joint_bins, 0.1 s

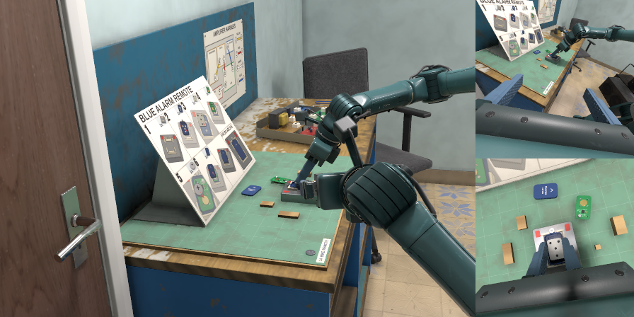R joints 46 66 -55 110 -132 71 56, 506 -353 65, 49 -11 -86, -21 -98 0, 26. L joints 32 34 -11 111 -79 79 -39, 446 111 249, 12 -93 -34, -99 -13 1, 110. Torso joints 428. Base. Camera 516 854 578, 12 -93 -35, -99 -10 -6

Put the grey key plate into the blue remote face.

128 128 128 128 128 127 127 56 128 128 128 128 128 128 128 255 128 128 128 128
